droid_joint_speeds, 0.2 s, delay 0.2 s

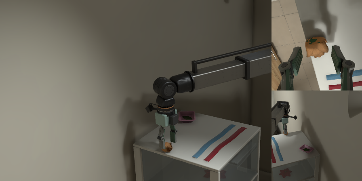R joints 30 88 216 216 0 -88 68, 822 -445 921, 0 1 -100, -99 15 0, 54. Torso joints 687. Camera 2010 374 1708, -73 -59 -36, -60 79 -7

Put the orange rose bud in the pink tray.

[0.00, -0.01, 0.000, 0.000, 0.00, 0.01, 0.00, 0.44, 0.000]
